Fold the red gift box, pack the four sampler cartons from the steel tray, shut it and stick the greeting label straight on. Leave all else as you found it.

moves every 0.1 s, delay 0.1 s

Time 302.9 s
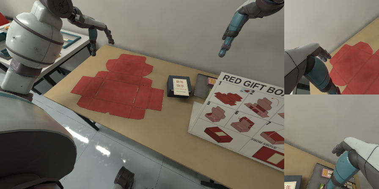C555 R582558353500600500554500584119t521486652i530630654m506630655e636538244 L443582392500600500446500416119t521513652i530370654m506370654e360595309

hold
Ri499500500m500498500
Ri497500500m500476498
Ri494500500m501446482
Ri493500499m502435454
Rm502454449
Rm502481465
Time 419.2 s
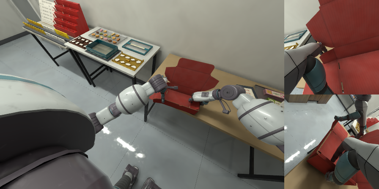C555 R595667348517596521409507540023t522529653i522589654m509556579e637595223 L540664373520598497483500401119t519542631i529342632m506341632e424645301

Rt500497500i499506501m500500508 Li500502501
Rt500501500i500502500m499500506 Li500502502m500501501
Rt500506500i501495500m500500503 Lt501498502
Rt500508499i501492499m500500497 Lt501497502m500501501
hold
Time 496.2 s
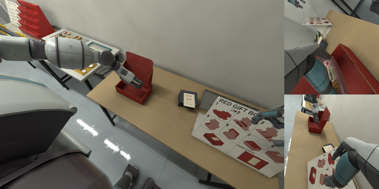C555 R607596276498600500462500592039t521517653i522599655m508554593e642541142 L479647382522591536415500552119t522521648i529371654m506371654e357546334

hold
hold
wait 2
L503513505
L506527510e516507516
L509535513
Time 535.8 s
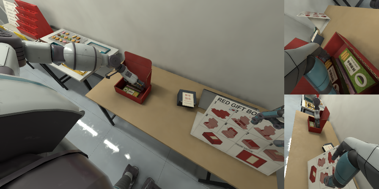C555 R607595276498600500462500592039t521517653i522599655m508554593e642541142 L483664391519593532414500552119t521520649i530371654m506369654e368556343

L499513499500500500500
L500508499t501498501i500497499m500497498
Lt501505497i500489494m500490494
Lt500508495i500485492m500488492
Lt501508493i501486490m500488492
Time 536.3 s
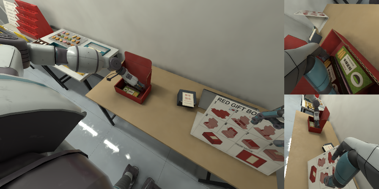C555 R607596276498600500462500592039t521517653i522599655m508554593e642541142 L483668391519593532414500551119t521524647i529365652m506362650e369558343

L500501500i501487489
Lt500502498i501494494m500497498
Li500499499
Lt501500500
hold
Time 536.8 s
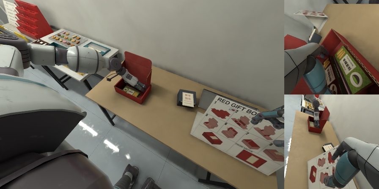C555 R607595276498600500462500592039t521517653i522599655m508554593e642541142 L483668391519593532414500552119t521530642i530354643m506353644e369558343

hold
L499484498e495490498
L497468495e488483493
L494460491e483480488
L492462486t500501500i500499499m500499499
L494458489499498500500
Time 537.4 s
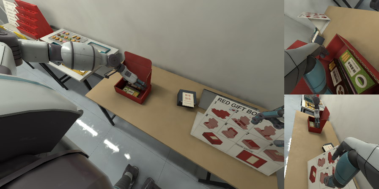C555 R607595276498600500462500592039t521517653i522599655m508554593e642541142 L482658389519593532414500552119t522530642i530354643m506353644e365553340

L497452495498496500500
L501447499498495501500
L502446500497495501500
L502445500497495501500
L501445500497495501500
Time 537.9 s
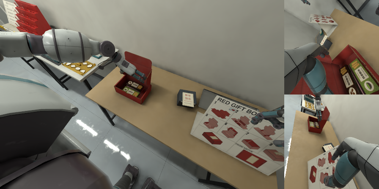C555 R607596276498600500462500592039t521517653i522599655m508554593e642541142 L480633386516594531411500546119t522531642i530353642m506352643e357545333

L501444500498495501500
L502445499498494501500
L503445498497493501500
L505446495496492501500
L508446492496491501500
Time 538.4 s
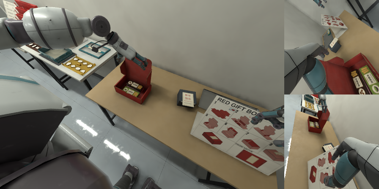C555 R607596276498600500462500592039t521517653i522599655m508554593e642541142 L481605385512595529407500537119t522531642i530353642m506352643e354541330

L510451489496490501500
L508469492497493501500
L504488497
hold
hold
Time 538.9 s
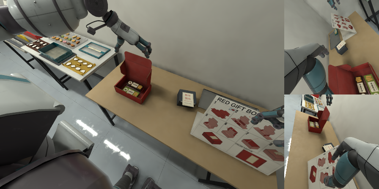C555 R607596276498600500462500592039t521517653i522599655m508554593e642541143 L484586381506597525403500525119t522531642i530353642m506352643e354539331

hold
hold
B500500498
B500500491
B500500482
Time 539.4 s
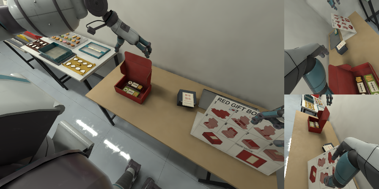C555 R607595276498600500462500592039t521517653i522599655m508554593e642541142 L484586381507597525403500525119t522531642i530353642m506352643e355539332

L500500500 B500500471
B500500462
B500500452
B500500444
B500499437
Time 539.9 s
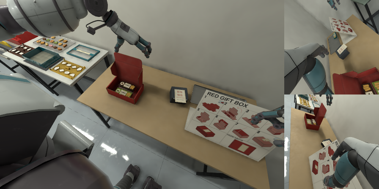C555 R607595276498600500462500592039t521517653i522599655m508554593e640541139 L484586381507597525403500525119t522531642i530353642m506352643e357539334

B500499431
B500500425
B500500420
B500500417
B500500415
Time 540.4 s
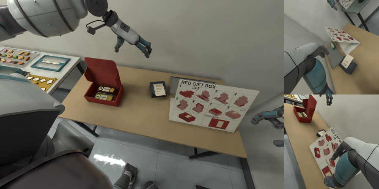C555 R607595276498600500462500592039t521517653i522599655m508554593e640541137 L484586381507597525403500525119t522531642i530353642m506352643e358539335

B500500413
B500499413
B500499415
B500500418
B500500422
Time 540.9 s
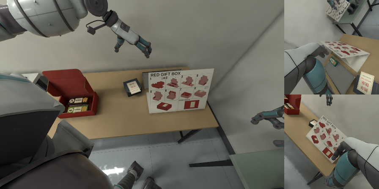C555 R607596276498600500462500592039t521517653i522599655m508554593e640541138 L484586381507597525403500525119t522531642i530353642m506352643e358539335

B500500426
B500500432
B500500439
B500500448
B500500456
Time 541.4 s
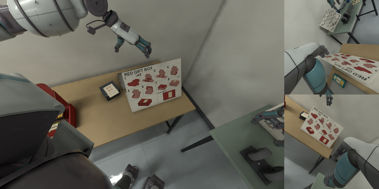C555 R607596276498600500462499592039t521517653i522599655m508554593e641541139 L484586381506597525403500525119t522531642i530353642m506352643e357539333

B500500465
B501500474
B500500485
hold
hold
